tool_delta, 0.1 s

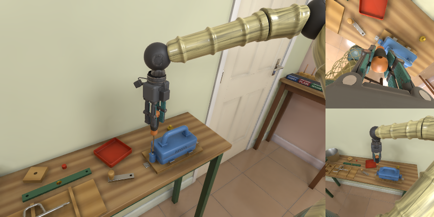R 0 415 584, 1 100 -4, 65 2 76, 32. Base. Camera 1514, 4 53 84, 100 -7 0

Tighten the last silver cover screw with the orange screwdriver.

R500500495500500500491 B500500500
